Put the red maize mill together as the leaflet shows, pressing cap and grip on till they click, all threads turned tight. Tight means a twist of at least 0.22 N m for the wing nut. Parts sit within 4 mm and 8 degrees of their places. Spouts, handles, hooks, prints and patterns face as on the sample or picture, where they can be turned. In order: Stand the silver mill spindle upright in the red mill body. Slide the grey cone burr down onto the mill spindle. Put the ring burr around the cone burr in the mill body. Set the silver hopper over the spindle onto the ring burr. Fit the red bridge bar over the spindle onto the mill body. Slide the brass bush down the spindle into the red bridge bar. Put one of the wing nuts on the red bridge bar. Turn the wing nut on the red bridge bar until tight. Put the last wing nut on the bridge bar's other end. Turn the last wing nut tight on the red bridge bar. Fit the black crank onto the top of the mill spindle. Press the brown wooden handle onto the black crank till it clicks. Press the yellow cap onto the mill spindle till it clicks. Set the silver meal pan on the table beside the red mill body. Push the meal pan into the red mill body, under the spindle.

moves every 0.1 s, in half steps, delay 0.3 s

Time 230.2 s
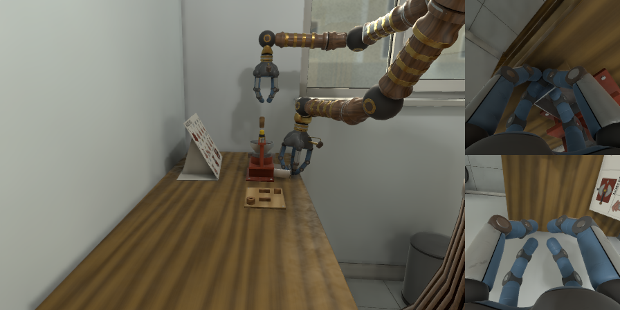C514 R542525638500600500429500571028t500476679i524500679m500524679r476499679e644455617 L567598575486599499491498400008t500514679i516500679m500486679r477500678e612515477

Lt500501500m500499500r499500500
Lt500501500i501500500m500499500r499500500
L500498496t500502499i502500499m500498499r498500499
Lt500507499i506500499m500493499r495500499
Lt500512500i512500500m500488500r490500500
Lt500510500i509500500m500490500r492500500
Lt500505500r496500501
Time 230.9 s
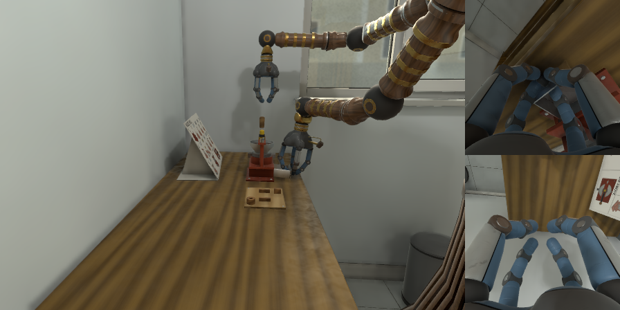C514 R542524638500600500429500571028t500476679i524500679m500524679r476499679e644455617 L567598575486599499491498400015t500517679i519500679m500483679r474500678e612516477

L502496496i501500500m500498500r501500500
L502488496r503500500
L502478496r504500500
L500466496r505500500
L502460496502498500500
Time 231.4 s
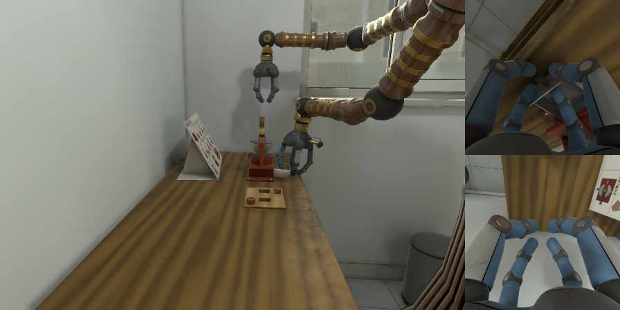C514 R542525638500600500429500571028t500476679i524500679m500524679r476499679e644455617 L567597575486599499491498400036t500528679i528500679m500472678r467500678e612516476

L508468497506480500500
L516480495512458503500
L527490494516450507500
L531500492513448509500
L527510494513448509500
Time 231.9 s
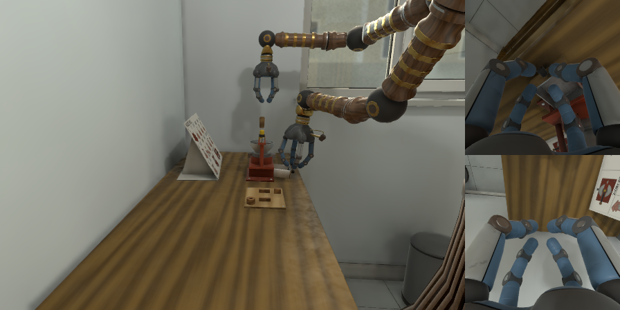C514 R542524638500600500429500571028t500476679i524500679m500524679r476499679e644455617 L568590574486599501502502400036t500528679i528500679m500472678r472500678e613517475

L518518497513450509500
L510526497511450511500
L502524498509454513500
L480514501507472513500
L460504501503492510500
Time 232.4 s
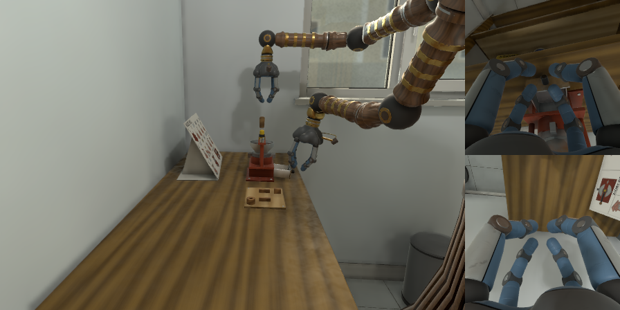C514 R542524638500600500429500571028t500476679i524500679m500524679r476499679e644455616 L574593574474597504552517416036t500528679i528500679m500472678r472500678e622521470

L452498501501500510500
L454496501501500512500
L458496501503500514500
L460496501503500514500
L466496500501500510500
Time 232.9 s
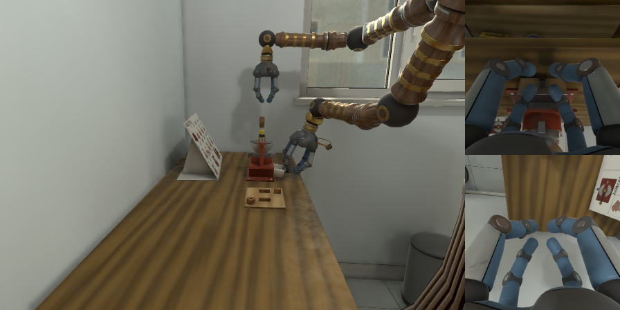C514 R542524638500600500429500571028t500476679i524500679m500524679r476499679e644455616 L565595575465594503560525424036t500528679i528500679m500472678r472500678e620520472

L472496500502500506500
L480498499
L488498497
hold
hold
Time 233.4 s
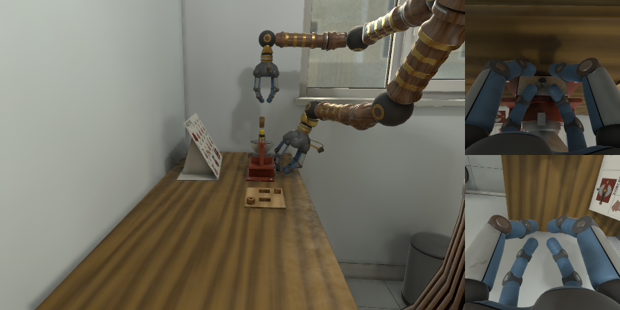C514 R542524638500600500429500571028t500476679i524500679m500524679r476499679e644455617 L555595575456590504558532425036t500528679i528500679m500472678r472500678e617520472

Lm499499501r499499501
hold
L502496498
L514490497500502496500r499499501
L531482494499502492500
L541466493497500484500
L545448493498500476500r500500499
